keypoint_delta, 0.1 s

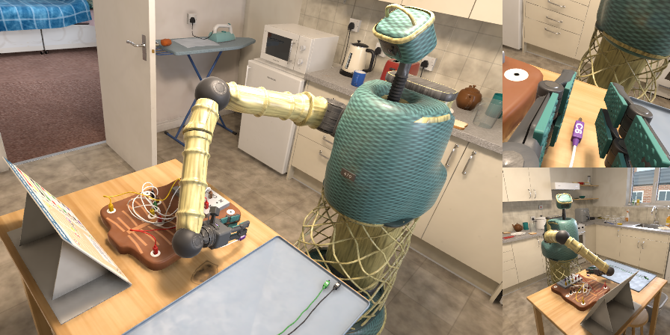R 55 776 913, 63 27 73, 76 0 -65, 33. Base. Camera 846, 6 51 86, 99 -12 0

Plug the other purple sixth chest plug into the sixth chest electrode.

R500510501514500489493501505 B500500500
